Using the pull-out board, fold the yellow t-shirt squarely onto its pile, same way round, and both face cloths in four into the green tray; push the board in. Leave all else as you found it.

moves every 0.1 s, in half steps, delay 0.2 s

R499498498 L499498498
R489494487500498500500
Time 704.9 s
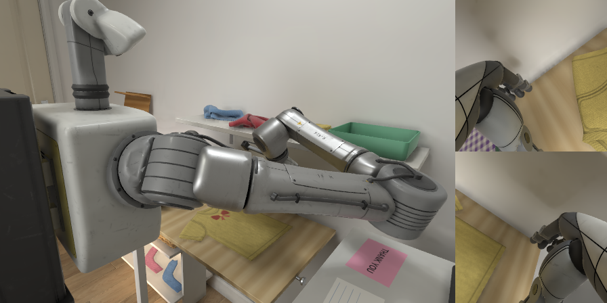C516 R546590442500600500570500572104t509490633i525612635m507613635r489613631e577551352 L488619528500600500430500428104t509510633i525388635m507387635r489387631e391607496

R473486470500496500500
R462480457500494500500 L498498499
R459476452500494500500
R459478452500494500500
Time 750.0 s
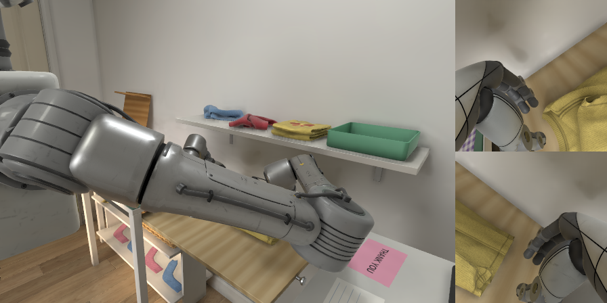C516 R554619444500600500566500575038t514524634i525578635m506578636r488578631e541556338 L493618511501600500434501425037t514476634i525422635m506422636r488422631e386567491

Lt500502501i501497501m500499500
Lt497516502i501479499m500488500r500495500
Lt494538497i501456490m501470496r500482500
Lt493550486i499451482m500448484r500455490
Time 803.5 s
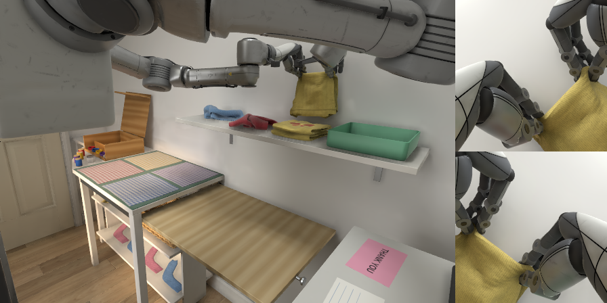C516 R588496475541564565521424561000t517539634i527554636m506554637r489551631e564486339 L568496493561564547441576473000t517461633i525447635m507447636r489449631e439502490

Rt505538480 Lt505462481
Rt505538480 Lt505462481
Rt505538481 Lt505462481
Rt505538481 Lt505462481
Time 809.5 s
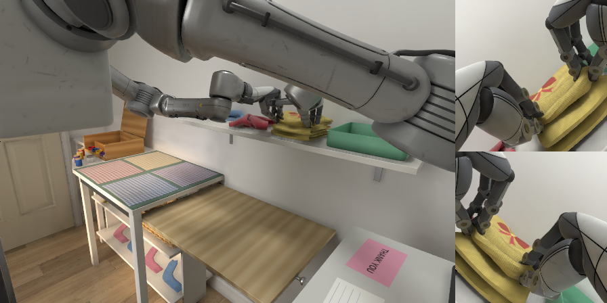C516 R565533451528581552533441574000t517539634i526554636m506554637r489551631e557508319 L545534468549581533429559461000t517461634i525447635m507446636r489449632e427525485

Rt498489501i499518500m500515499r500515500 Lt498513502i500483500m500485500r500485500
R498498501t498487501i498513498m500514500 Lt497515502i498485499m500486500r500492499
Rt498487501i499504499m500507501 Lt498514502i499495500m500493501
Rt498489502i500499500m500501501 Lt498513502m500499500
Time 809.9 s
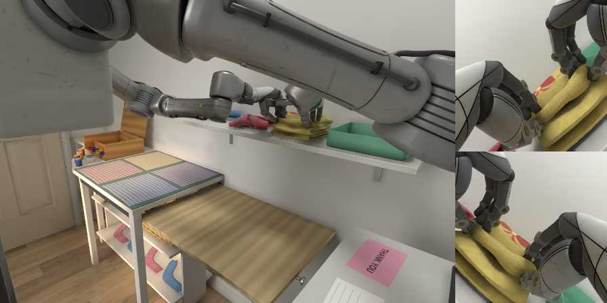C516 R565534451528581551533442574014t516537633i526569636m507566634r488571633e557508319 L545534468548581533429558460013t517462632i525432635m506434634r489429632e427525485

Rt499497501i500501500m500501500r500499500 Lt498512502i501502500
Rt501510498i500497499m500499499r500498500 Lt498511502
R498498501t502520495i499492498m500496499 L498500501i500501500
Rt502523492i499489497m500494498
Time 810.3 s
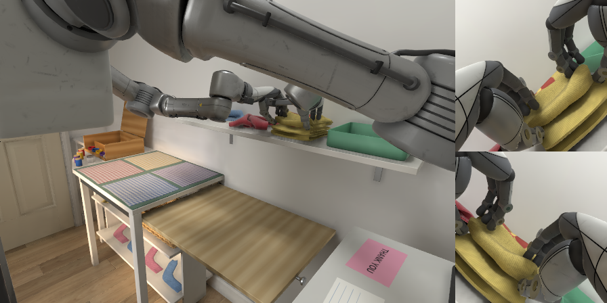C516 R565534451528581551533442574027t515530634i524573635m506573635r488572631e557508319 L545534468548581533429558460026t515469633i525427635m506427635r489428631e427525485

R496494501t501515495r500499500 L496500501
R494492498t499504499i500496499m500498500r500498500 L494498498
R493490496t498499501i500499500m500500501 L493494496
R492484492t498496502i500500501m500501501r500498500 L489488493
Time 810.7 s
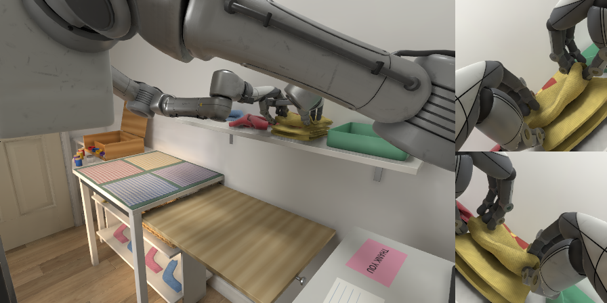C516 R565534451528581551533442574005t518547629i524568633m506568633r488570631e557508319 L545534468548581533429558460027t515471634i525428635m506428635r489428631e427525485

R489480487t498495502i500500501r500498500 L486482492t499507501
R486474484t499495502i500501501 L482476489t499504501
R486472484 L480472489t501496500
R488470482497500503500t499497501m500500501r500499500 L480468491498500501500t501493499
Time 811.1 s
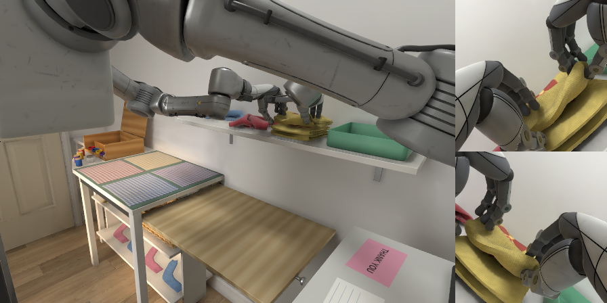C516 R564531449528581551533442574010t517543632i524569635m506569634r489567631e558506318 L544532467548581532429558460033t514478635i525428635m506428635r489428631e427524486

R492468482495500505500 L478466496495500505500t501493499
R499464481490498508500t499492501i501501500m500501501r500504500 L478464505489500510500e504472517
R506462479484498512500t498491501i501502500m500503500r500506500 L477462510486500513500e502464523
R514458477481498516500 L475458516483502516500
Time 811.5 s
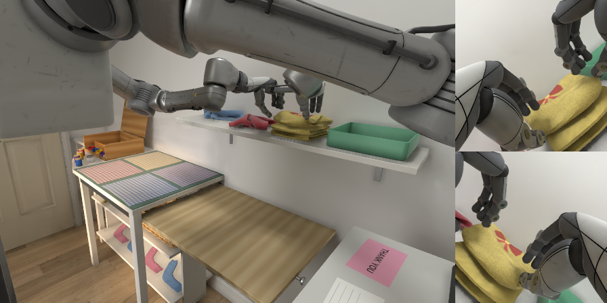C516 R563525445527583550534444575015t517539633i524569635m506569635r489566631e559501315 L540526466547583531428556459028t515473634i525428635m506428635r489428631e427523487

R517458475479496517500m500501500 L472456520480502520500
R517456475478496519500r500501500 L472454520478502521500
R517454473478498519500 L472456520478502521500
R517456475479498517500 L472456520478502519500
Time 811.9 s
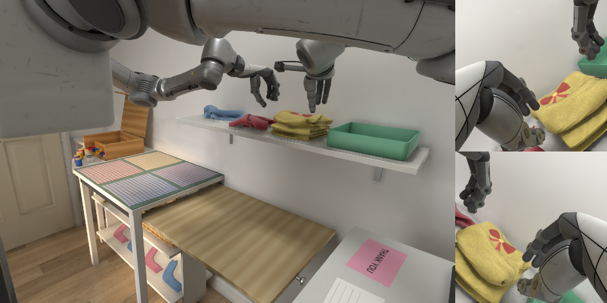C516 R565518440517590539537457582026t515530634i525571635m506572635r489572631e562486313 L536518468538590520422543454027t515471634i525428635m506428635r489428631e427515492

R517456475477496517500 L472456520478500519500
R514456477477496519500 L472456520480500520500
R514460479481498518500 L475460518481502518500
R508474486489498512500 L482474512489502512500
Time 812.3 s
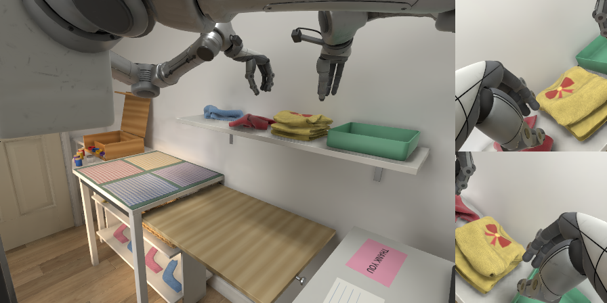C516 R569510435504597525540475588026t515530634i525571635m506572635r489572631e562476313 L530510472524597505417524450027t515471634i525428635m506428635r489428631e427507496

R500490494
L496496499
hold
hold
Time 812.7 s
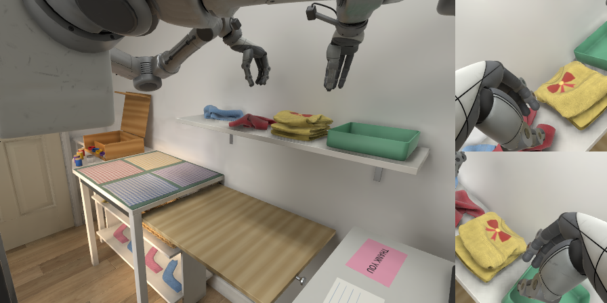C516 R571504431495599516540487591026t515530634i525571635m506572635r489572631e563472314 L526505474515599496415512449027t515471634i525428635m506428635r489428631e427502498

hold
hold
R496500499
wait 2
R493496502498502499500 L493498502
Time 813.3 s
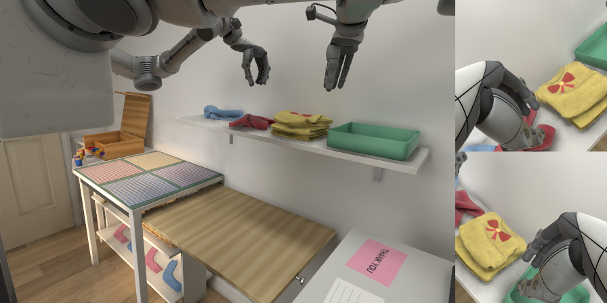C516 R571505431496599516540487591026t515530634i525571635m506572635r489572631e563472314 L527505474516599497415512449027t515471634i525428635m506428635r489428631e427501498

R478498519496504499500 L478500519499498504500
R463500540492504500500 L463502540498498508500
R452502552490504499500 L453502552498498508500e459488522
R451500553490506499500 L451502555500498508500
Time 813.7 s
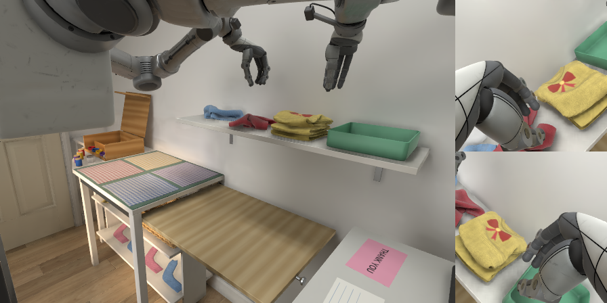C516 R570505432496599515542488590026t515530634i525571635m506572635r489572631e563472316 L525505475515599497415511449027t515471634i525428635m506428635r489428631e426501499

R452500550492506500500 L452500552499498510500
R455500546492506500500 L453500548499498510500
R457502545492506500500 L455500546499498510500
R454500548490504499500 L454502548500498508500
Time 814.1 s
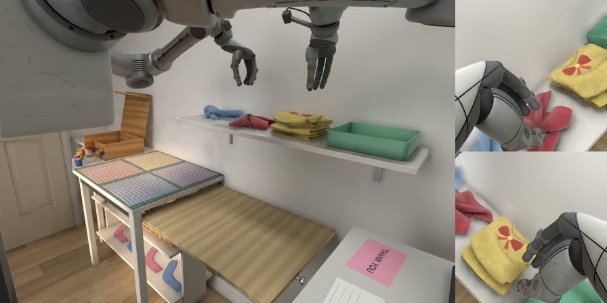C516 R560505443496600508545494589026t515530634i525571635m506572635r489572631e565472331 L516506486508600496415505448027t515471634i525428635m506428635r489428631e417499503

R454500550490504499500 L454502550500498508500
R454500550492506500500 L454502550499498510500
R454502548492506500500 L454500550499498510500
R454502548492506500500 L454502548499498510500
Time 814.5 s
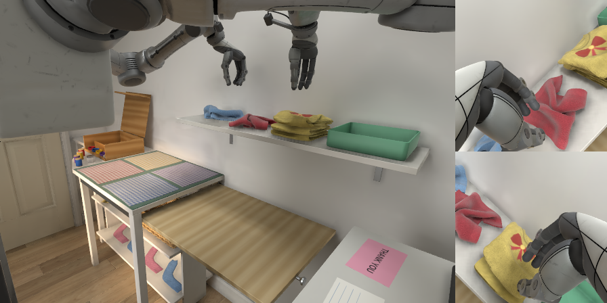C516 R552506452496600501548501588026t515530634i525571635m506572635r489572631e564470346 L507506496502600496415499447027t515471634i525428635m506428635r489428631e408498506

R455502546490506499500 L454500548500498508500
R458500543492504500500 L457500545500498508500
R472500528 L472500528500498506500
R489498510498502499500
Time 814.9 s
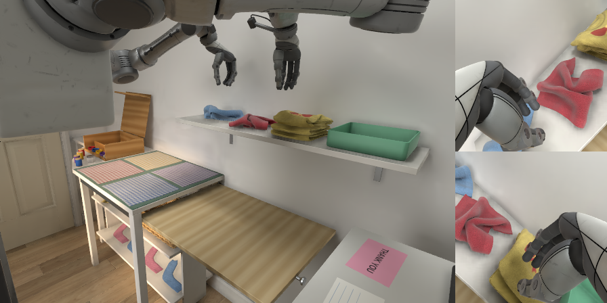C516 R543507463495600495552507585026t515530634i525571635m506572635r489572631e561469362 L498507507495600495416493445027t515471634i525428635m506428635r489428631e400496509

L501498496
R502498492
hold
hold
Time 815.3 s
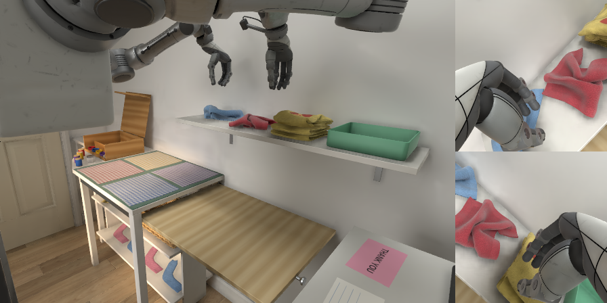C516 R540507467495600492554509584026t515530634i525571635m506572635r489572631e559467368 L494507511493600495417491445027t515471634i525428635m506428635r489428631e397495509

R499498498 L497498497
L499498496
R499498496
hold
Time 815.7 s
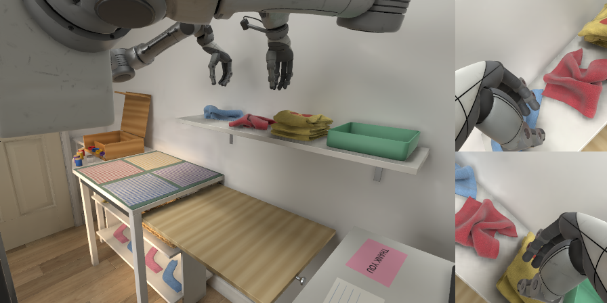C516 R540507466495600492554509584026t515530634i525571635m506572635r489572631e559468368 L494507511492600495417491445027t515471634i525428635m506428635r489428631e398495509

hold
hold
L517516505501490498500i500499500r500499500
L536536513503480497500
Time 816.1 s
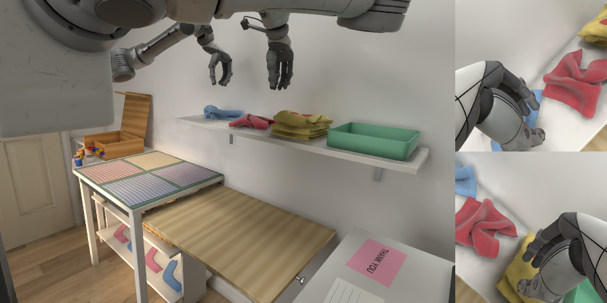C516 R540507466495600492553509584026t515530634i525571635m506572635r489572631e560468367 L494507510492600495417491445027t515471634i525428635m506428635r489428631e398495509

R501500498 L547548516505476497500
L549548517505474497500
L548548514505474497500
L548548514505474495500
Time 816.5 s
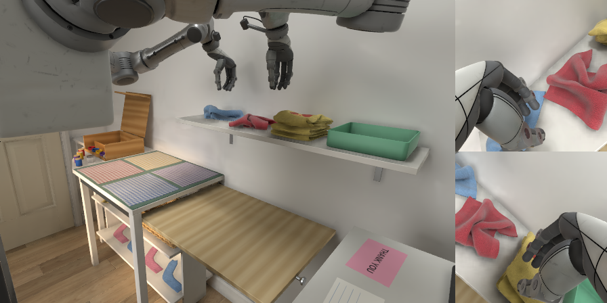C516 R540507466495600492554509584026t515530634i525571635m506572635r489572631e560468367 L500513513494600496424493436027t515471634i525428635m506428635r488427631e403498508

L545546516505474495500
L545546516505474495500
L547548516505474495500
R499498498 L545548516505476495500
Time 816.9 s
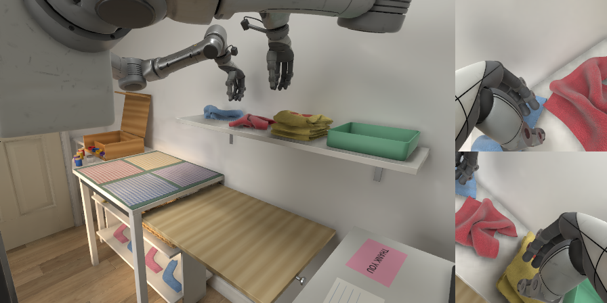C516 R540507466495600492554509584026t515530634i525571635m506572635r489572631e560468367 L511523517497600497437496423027t515471634i525427635m506428635r488427631e412503504

L532548510
L517548505502494499500e516514488
L507548504
L505544503
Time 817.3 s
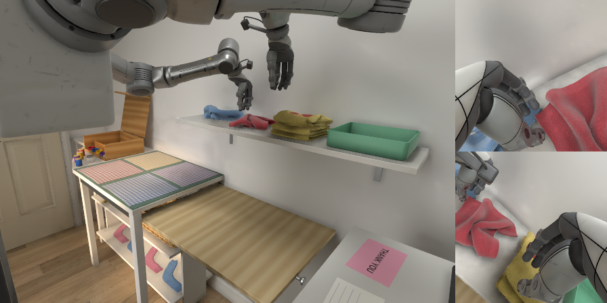C516 R540507466495600492553509584026t515530634i525571635m506572635r489572631e560468367 L520534521499600499449499414027t515471634i525427635m506428635r488427631e420507499

L504534501
L500520500
L498512499
L497510497
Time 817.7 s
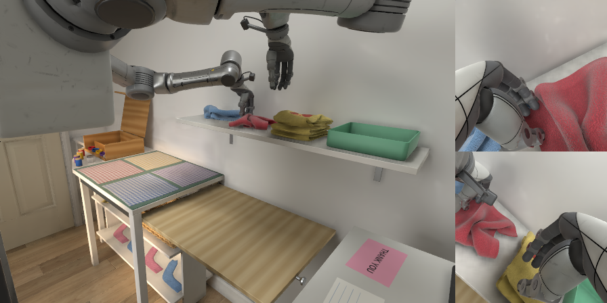C516 R540507466495600492554509584026t515530634i525571635m506572635r489572631e560468367 L522543521499600500450499413027t515471634i525427635m506428635r488427631e421510497

L497506497
Lt500501500m500499501
hold
hold
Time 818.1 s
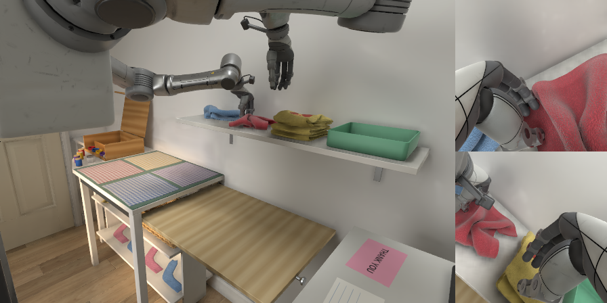C516 R540507466495600492554509584026t515530634i525571635m506572635r489572631e560468367 L522545521500600500450500413027t515471634i525427635m506428635r488427631e420511497

hold
L499506498t500499500m500501500r500502500
Lt501495500i500504500m500504500r500505500
Lm500504500
Lt501495500i500504500m500504500r500505500
Lt501496500i500504500m500504500r500505500
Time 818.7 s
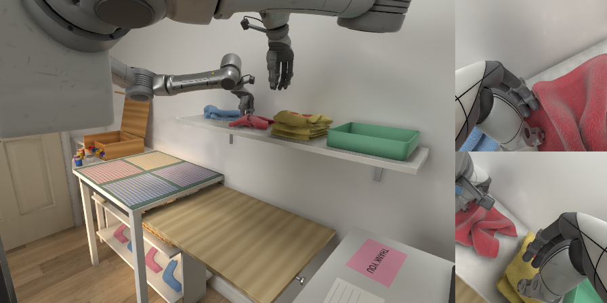C516 R540507466495600492553509584026t515530634i525571635m506572635r489572631e560468367 L522545521500600500450500413023t515469634i525429635m506430635r489430631e421511497

Lt501496500i500504500m500504500r500505500
Lt501495500i500504500m500504500r500505500
Lt501495500i500504500m500504500r500505500
Lt501495500i500504500m500504500r500505500
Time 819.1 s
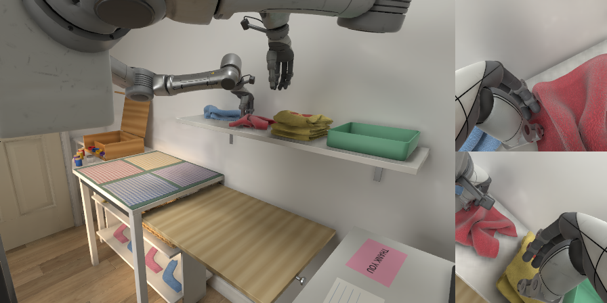C516 R540507466495600492553509584026t515530634i525571635m506572635r489572631e560468367 L522545522500600500450500413014t516465634i525434635m506435635r489437631e421511497

Lt501495500i500505500m500504500r500505500
Lt501494500i500505500m500504501r500505500
Lt501494499i500505500m500504500r500505500
Lt501493499i500506500m500505500r500505500
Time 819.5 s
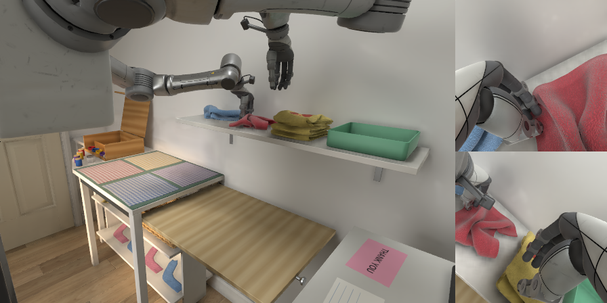C516 R540507466495600492553509584026t515530634i525571635m506572635r489572631e560468367 L522544521500600500450500413005t517460635i525439635m506440635r489443631e421511497

Lt501497499m500506500
Li500501499m500506499
Lt501488497i499506498m500504498
Lt503472490i497514495m500507496
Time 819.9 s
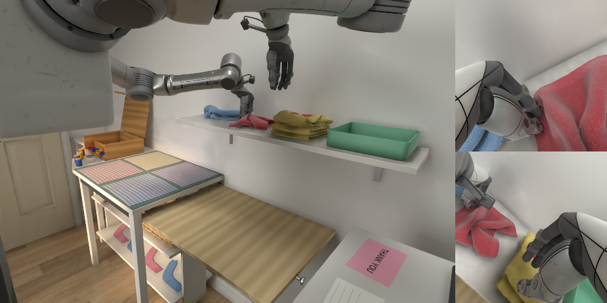C516 R540507466495600492553509584026t515530634i525571635m506572635r489572631e560468367 L522544522500600500450500413001t517461636i525443636m506443637r489448632e421511497

Lt505459480i495522490m499511493
Lt506456476i494524487m499514492
Lt506457476
Lt506457477i494524488
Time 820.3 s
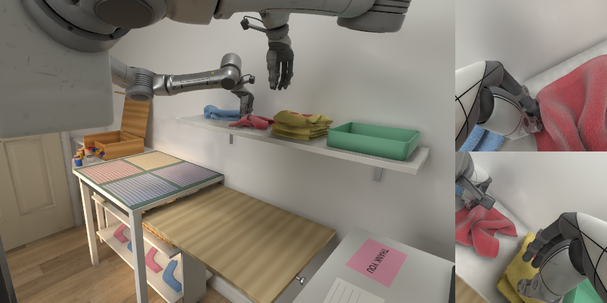C516 R540507466495600492553509584026t515530634i525571635m506572635r489572631e560468367 L522544521500600500450500413000t517458635i525443636m506443636r489449631e421511497

Lt506458477
Lt506458477
Lt506458477
Lt506457477
L497506497t506457477
L494492498t506457477
L492476498t506457477
L480464497500504500500t506457476
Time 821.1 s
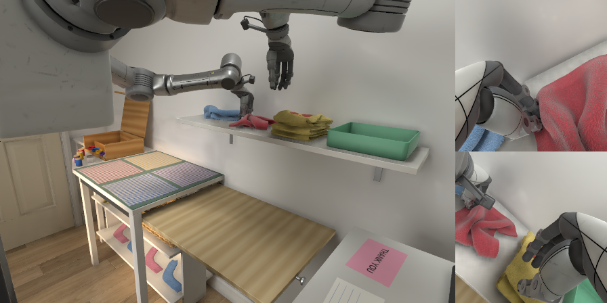C516 R540507466495600492553509584026t515530634i525571635m506572635r489572631e560468367 L522544521500600500450500413000t517457635i526444636m509442636r489449631e421511497

L468456496500508500500t506457476
L459454498500510500500t506457476
L459454498500510500500t506457477
L461456498500510500500t506457477e470478519
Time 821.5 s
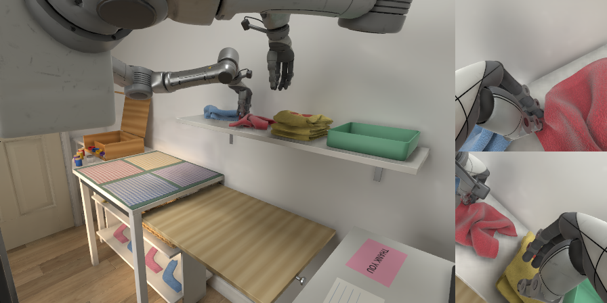C516 R540507466495600492553509584026t515530634i525571635m506572635r489572631e560468367 L519538521500600500448500415000t517457635i526444636m509442636r489449631e418509499

L466460497499510502500t506457476
L478474498t506457476
L490488497t506457476
Lt506457477
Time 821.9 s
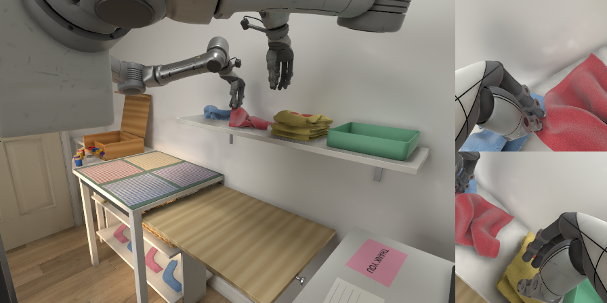C516 R540507466495600492554509584026t515530634i525571635m506572635r489572631e560468367 L511530521500600501442500419000t517457635i526444636m509442636r489449631e410506503

Lt506457477
Lt506457476
L490498497t506457476
L472498497500502500500t506457476
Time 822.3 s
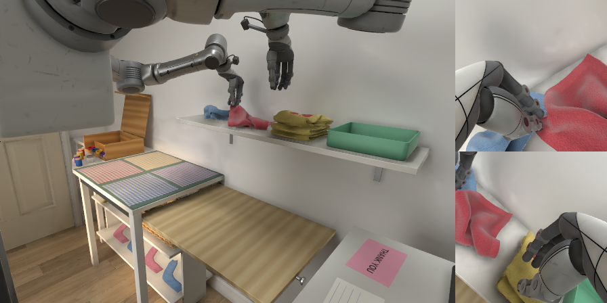C516 R540507466495600492553509584026t515530634i525571635m506572635r489572631e560468367 L510528521499600500441500419000t517457635i526444636m509442636r489449631e410505504

L455498497t506457476
L447498497498502499500t506457476
L445496496498502499500t506457476
L447496497500502500500t506457476
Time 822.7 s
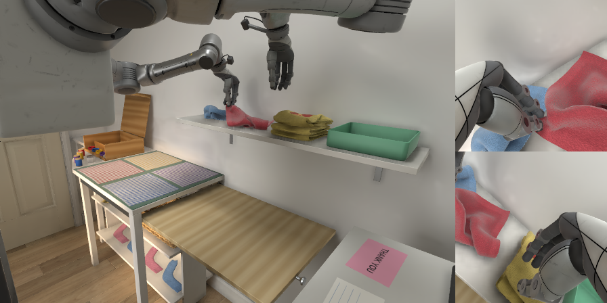C516 R540507466495600492553509584026t515530634i525571635m506572635r489572631e560468367 L504528521500600500441500420000t517457635i526444636m509442636r489449631e405506504

L450498495t506457476
L450496495500502500500t506457476
L450496495t506457476
L450496495499502502500t506457477
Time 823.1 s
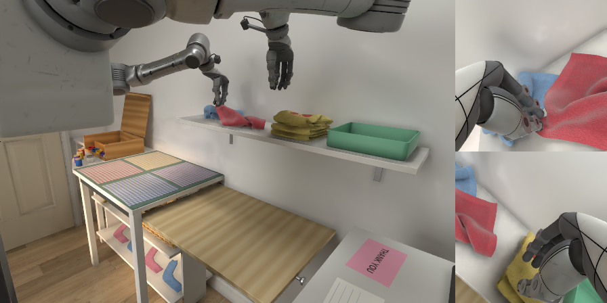C516 R540507466495600492553509584026t515530634i525571635m506572635r489572631e560468367 L493528521500600500440500420000t517457635i526444636m509442636r489449631e395507506

L449496497499502502500t506457477
L447498497t506457476
L450498495500502500500t506457476e452492502
L450496495t506457476
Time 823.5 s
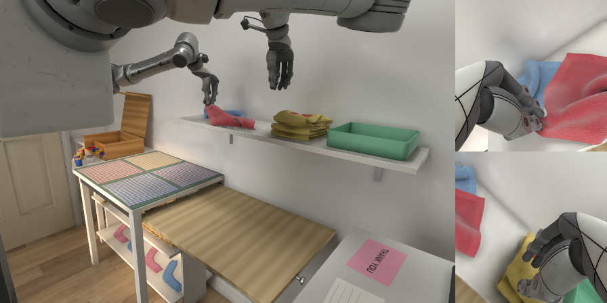C516 R540507466495600492553509584026t515530634i525571635m506572635r489572631e560468367 L483528520500600500438500421000t517457635i526444636m509442636r489449631e384507506

L450496495500502500500t506457477
L450496495t506457477
L458496495499502502500t506457476
L476498496t506457476
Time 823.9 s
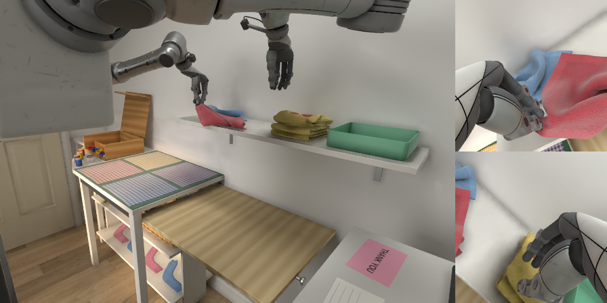C516 R540507466495600492553509584026t515530634i525571635m506572635r489572631e560468367 L473527520500600500438500422000t517457635i526444636m509442636r489449631e373506506

L492498498t506457476
Lt506457477
Lt506457477
Lt506457476
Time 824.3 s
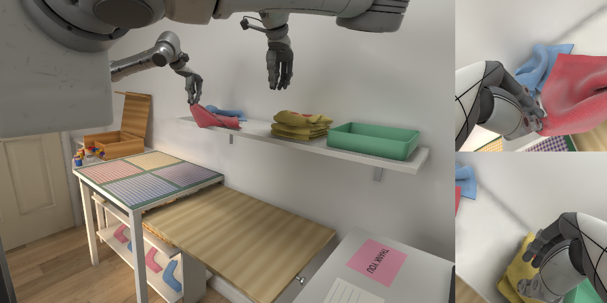C516 R540507466495600492554509584026t515530634i525571635m506572635r489572631e560468367 L468527520500600500437500422000t517457635i526444636m509442636r489449631e367505506

Lt506457476
Lt506457476
R498500491 L498494491500502500500t506457476
R494506476502498501500 L500482475500504500500t506457476
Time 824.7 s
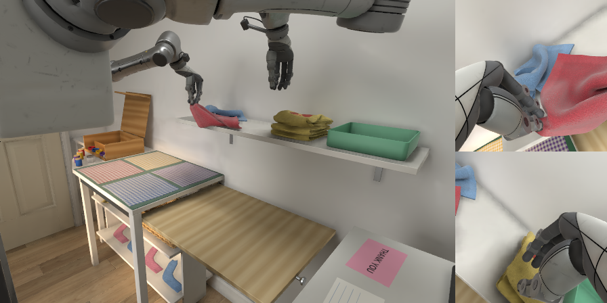C516 R540507466495600492553509584026t515530634i525571635m506572635r489572631e560468367 L468527520499600500437499422000t517457635i526444636m509442636r489449631e367505506

R492512461502498499500 L500470459500506500500t506457476
R490516452502498499500 L501464449500506500500t506457477
R488516451502498499500 L501464447500506500500t506457477
R489516454 L501464449500506500500t506457476
